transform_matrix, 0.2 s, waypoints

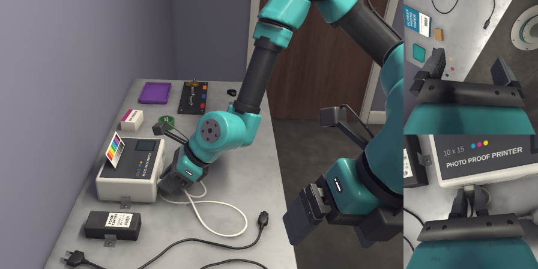R 649 -436 38, 54 -33 -77, -53 -85 0, 18. L 623 16 278, 18 -35 -92, -93 25 -28, 94. Camera 933 255 638, -40 -74 -53, -88 47 1
right matrix: 0.655 -0.527 0.541 0.649 -0.407 -0.850 -0.334 -0.436 0.636 -0.001 -0.771 0.038; gripper: 0.018
left matrix: -0.329 -0.927 0.178 0.623 -0.901 0.252 -0.353 0.016 0.282 -0.277 -0.919 0.278; gripper: 0.094

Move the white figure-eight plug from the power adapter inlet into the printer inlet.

right matrix: 0.662 -0.522 0.538 0.648 -0.406 -0.853 -0.328 -0.436 0.630 -0.001 -0.777 0.038; gripper: 0.000
